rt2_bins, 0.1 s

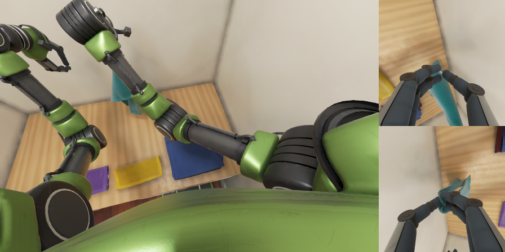R 646 162 1280, 34 2 -94, -94 2 -34, 0, tips 0 -7 142, 12 5 144, -12 7 144. L 637 372 1273, 34 2 -94, 89 -32 32, 0, tips 0 9 145, 12 -10 147, -12 -6 147. Base. Head -12 64. Camera 96 -10 1652, 43 -9 -90, -21 -98 0

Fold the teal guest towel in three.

0 128 128 128 128 128 128 255 128 128 128 128 128 128 128 128 128 128 129 129 128 128 130 255 128 119 122 128 135 125 128 135 125 128 128 128 128 128
